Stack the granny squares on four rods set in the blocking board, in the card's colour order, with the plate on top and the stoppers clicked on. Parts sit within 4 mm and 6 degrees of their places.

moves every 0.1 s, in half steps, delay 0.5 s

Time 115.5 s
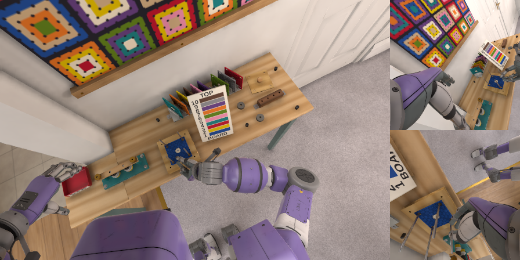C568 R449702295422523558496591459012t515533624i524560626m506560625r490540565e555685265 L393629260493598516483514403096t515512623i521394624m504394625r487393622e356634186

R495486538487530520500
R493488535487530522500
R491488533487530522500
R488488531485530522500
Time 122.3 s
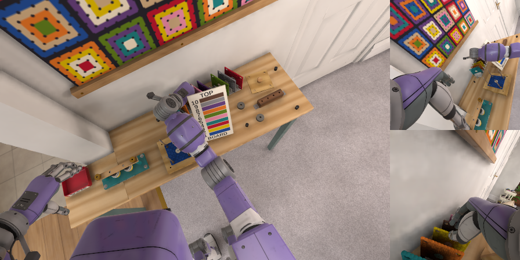C568 R454698366483593532567487573012t514533624i523560626m506560625r490540566e491677275 L393629260493598516483514403096t515512623i521394624m504394625r487393622e356634186

hold
Rm500501500
hold
Rm500502500
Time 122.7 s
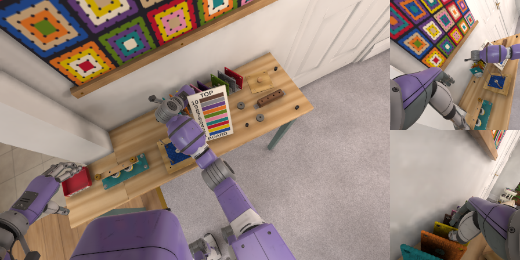C568 R453704366483593532567487573012t514533624i523560626m506560625r490540566e491679274 L393629260493598516483514403096t515512623i521394624m504394625r487393622e356635186

hold
Rm500502501
hold
Rm500503501
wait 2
Rt501505500i500494500m500496501
hold
Rt500505500i500493499m500495500
Rt500501500i500496499m500494499
R500500500t500504499m500498499
Rt501510496i499495498m500497498r500500498
Rt502516494i498493497m499495497r500500497
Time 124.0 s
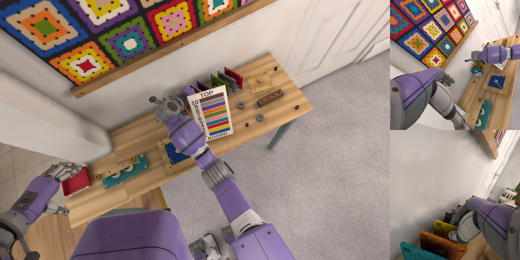C568 R454704366483593532567487573006t515536624i524557626m506557626r490540566e491679274 L393629260493598516483514403096t515512623i521394624m504394625r487393622e356635186

hold
R500490500i498492497m499493497r500500497
R500474500r500500497
R500448500e502484512
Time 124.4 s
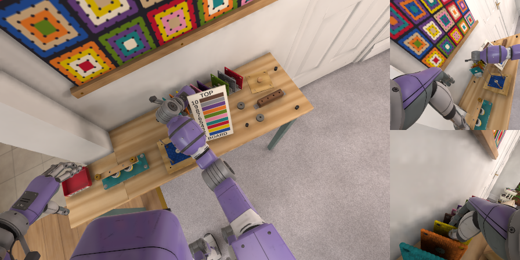C568 R454704366483593532567487573004t515536625i524555626m507555626r490540566e491679274 L393629260493598516483514403096t515512623i521394624m504394625r487393622e356635186

R500422500r500501497e500472518
R500402500497500506500e495464522
R500396500494500515500
R497410496489502525500r500501497
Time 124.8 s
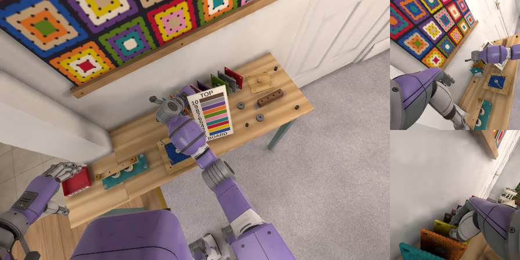C568 R454702366483593532567487573002t515538624i524555626m506555625r490540562e491678274 L393629260493598516483514403096t515512623i521394624m504394625r487393622e356635186

R485426488486502530500
R478452481486502528500
R479472479489502525500e499486506
R479484479489502523500e505492505
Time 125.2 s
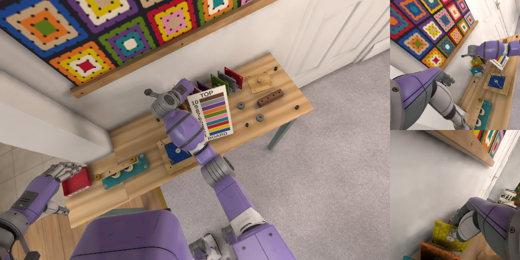C568 R454685366480593531567490573002t515537624i524554625m506555625r490541559e490671278 L393629260493598516483514403096t515512623i521394624m504394625r487393622e356635186

R475486476488504527500e502496502
R470488472486504530500e500502500
R468490467486502532500e500508498
R471496464485502534500e507516495
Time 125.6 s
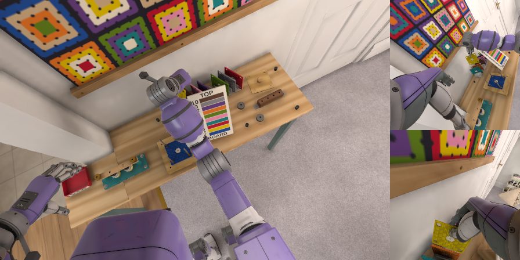C568 R450671363462589523568511572002t515537624i524554625m506555625r490542556e488666280 L393629260493598516483514403096t515512623i521394624m504394625r487393622e356634186

R473502462487504537500e515526492
R479512461487506537500e525536491
R485520460487504537500e532546488
R494526457485504536500e539552483
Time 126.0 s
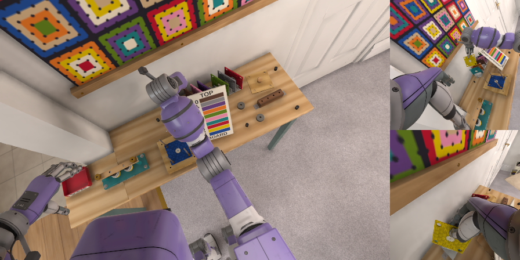C568 R443668357444582516566531569002t515537624i524554625m506555625r490542556e488666280 L393629260493598516483514403096t515512623i521394624m504394625r487393622e356635186

R502528456483504534500e543552480
R506528456483504534500e547550478
R512532455479504534500e552550477
R518530456478502531500e552546477
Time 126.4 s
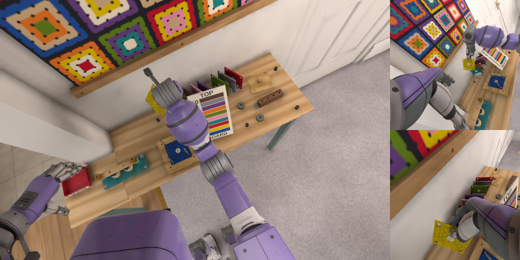C568 R437669348426566512557553563002t515537624i524554625m506555625r490542556e493673278 L393629260493598516483514403096t515512623i521394624m504394625r487393622e356634186

R522528457476502529500e550540474
R521524463477502523500e545532478
R522520469479500519500e543524482
R522516471479498517500e542520486
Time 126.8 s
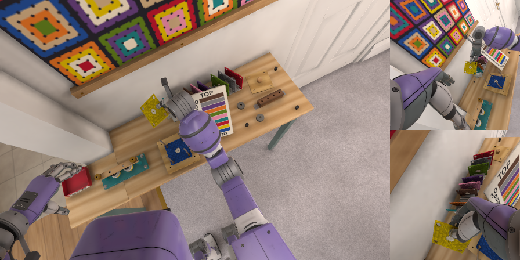C568 R437674339411546508543573554002t515537624i524554625m506555625r490542556e502684274 L393629260493598516483514403096t515512623i521394624m504394625r487393622e356634186

R525518463475498519500e539522479
R530520458472500516500e528526472
R535520452468498516500e534522474
R535522452466496514500e541518477
